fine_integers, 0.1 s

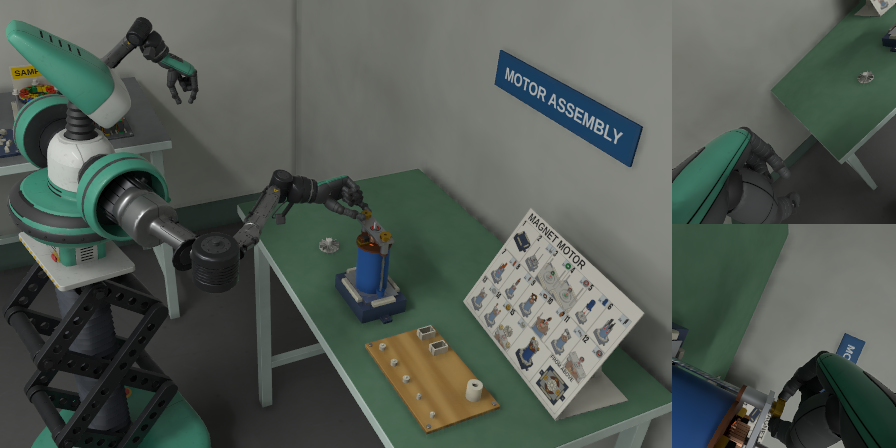R 539 -452 231, 41 -85 -33, 90 44 -1, 9, tips 15 30 124, 15 63 125, 7 45 63, -10 43 56, -22 41 51. L 409 183 339, -1 0 -100, -91 42 1, 8, tips 15 -31 124, 15 -63 126, 7 -44 74, -10 -40 66, -22 -39 59. Base. Camera -489 -1546 1161, 55 64 -54, 77 -63 3
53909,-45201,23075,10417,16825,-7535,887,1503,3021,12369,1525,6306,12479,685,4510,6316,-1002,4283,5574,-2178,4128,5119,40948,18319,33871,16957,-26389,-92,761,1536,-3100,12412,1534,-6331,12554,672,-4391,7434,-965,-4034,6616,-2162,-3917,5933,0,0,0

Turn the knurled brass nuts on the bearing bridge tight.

54133,-45288,23241,12231,15934,-8821,0,2049,6904,10384,2400,2364,10308,683,4513,6308,-1011,4339,5539,-2138,4127,5121,41033,18324,33827,16953,-26381,-99,732,1539,-3127,12418,1485,-6242,12498,670,-4386,7427,-964,-4028,6614,-2122,-3890,5872,4,-11,-5
